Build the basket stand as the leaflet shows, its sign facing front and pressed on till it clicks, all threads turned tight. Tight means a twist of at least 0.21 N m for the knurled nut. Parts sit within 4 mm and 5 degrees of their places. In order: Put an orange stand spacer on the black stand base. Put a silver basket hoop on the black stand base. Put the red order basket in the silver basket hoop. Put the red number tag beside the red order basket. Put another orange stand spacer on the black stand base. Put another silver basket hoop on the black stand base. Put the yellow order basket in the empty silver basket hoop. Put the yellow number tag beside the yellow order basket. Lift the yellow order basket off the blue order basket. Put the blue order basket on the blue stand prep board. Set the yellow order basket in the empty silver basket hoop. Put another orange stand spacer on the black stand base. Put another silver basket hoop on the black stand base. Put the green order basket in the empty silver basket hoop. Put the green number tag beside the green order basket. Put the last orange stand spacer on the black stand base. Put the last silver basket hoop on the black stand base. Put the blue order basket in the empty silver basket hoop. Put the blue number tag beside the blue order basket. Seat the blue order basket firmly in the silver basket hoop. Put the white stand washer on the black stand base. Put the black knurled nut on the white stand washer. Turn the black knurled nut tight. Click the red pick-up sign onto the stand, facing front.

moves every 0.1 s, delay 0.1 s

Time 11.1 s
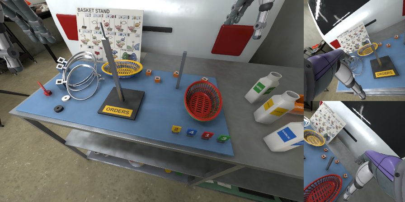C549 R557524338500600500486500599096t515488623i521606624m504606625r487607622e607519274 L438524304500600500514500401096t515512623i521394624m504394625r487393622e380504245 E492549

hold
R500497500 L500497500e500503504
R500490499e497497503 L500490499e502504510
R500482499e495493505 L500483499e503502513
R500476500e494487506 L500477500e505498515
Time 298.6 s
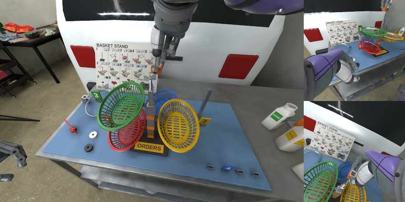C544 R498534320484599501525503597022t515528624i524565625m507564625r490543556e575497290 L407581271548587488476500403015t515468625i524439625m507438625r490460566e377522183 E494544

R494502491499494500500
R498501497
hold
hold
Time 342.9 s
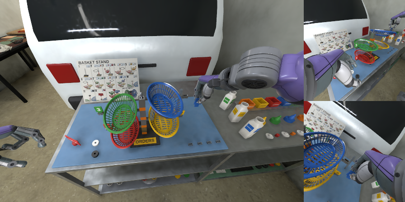C544 R542574332495600504489496599000t515539624i524552625m507552625r490543556e613525265 L407584283549587488475501403041t515481625i524425626m506425626r490459566e373519196 E494544

R476474520
R476489518501500499500
R483500512501500498500t503519492i497492496m498489494
R493502505
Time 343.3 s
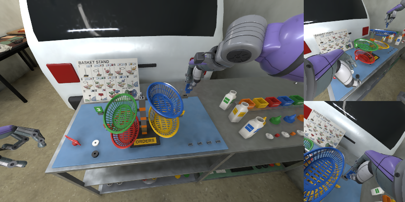C544 R533565339495600504489495599000t515539623i524552625m507552625r490543556e605519276 L407584283549587488475501403041t515481625i524425626m506425626r490459566e374519196 E494544

hold
hold
hold
R500502500501499500500
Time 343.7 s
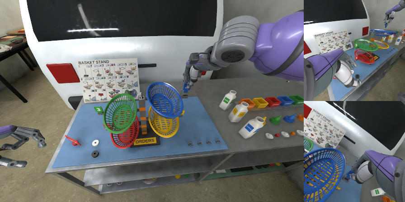C544 R532565341497600504489495599000t516539623i523554625m508552625r490543556e603518278 L407584283549587488475501403041t515481625i524425626m506425626r490459566e373519196 E494544

R500505500502498499500
R501508499502498499500
R500510499502498499500
R500510500
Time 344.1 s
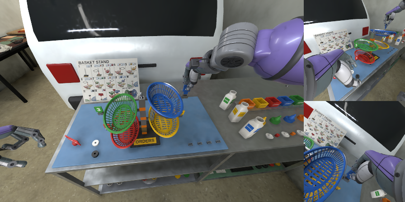C544 R532568340498600507487493599000t516539623i523554625m508552625r490543556e604519278 L407584283549587488475501403041t515481625i524425626m506425626r490459566e373519196 E494544

R500509500
R500507500
R500505500
Re501498499
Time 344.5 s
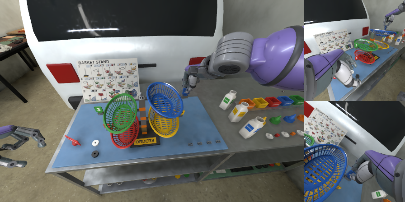C544 R532571340498600508486492599000t516539623i523554625m508552625r490543556e604521278 L407584283549587488475501403041t515481625i524425626m506425626r490459566e373519196 E494544

hold
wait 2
Rt501509497i499495498m498494497
Rt501500500i500499500m500499500
Rt500499500i500501500m500501500
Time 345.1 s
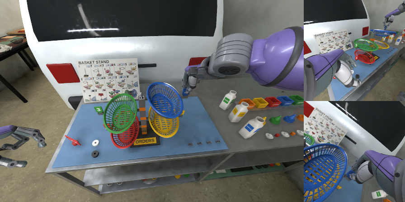C544 R532571340498600508486492599000t516539623i523554625m508552625r490543556e604520278 L407584283549587488475501403041t515481625i524425626m506425626r490459566e373519196 E494544

Rt500499500i500502500m501502500
Rt500499500i500503500m500503500
Rt500498500i500503500m500503500
Rt500493500i500506500m500509500r500499504
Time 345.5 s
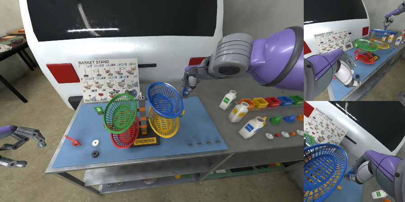C544 R532571340498600508486492599003t516537624i523556625m508554625r490543556e604520278 L407584283549587488475501403041t515481625i524425626m506425626r490459566e373519196 E494544

Rt499494500m499508500r500499505
Rt499497500i500504500r500499505
Rr500499505
Rt499500500r500499505
